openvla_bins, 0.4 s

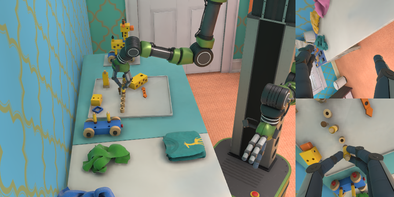R -128 -66 1741, 3 83 55, 94 17 -31, 4, tips 0 -10 144, 12 12 146, -12 11 146. L 359 215 1178, -43 90 -11, 43 31 85, 126, tips 0 75 145, 12 -74 147, -12 -74 147. Base. Camera 1029, -4 -83 -56

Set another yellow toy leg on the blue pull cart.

145 143 71 128 128 128 0 128 128 128 128 128 128 128 128 128 128 128 128 128 128 128 255 128 128 128 128 128 128 128 128 128 128 128 128
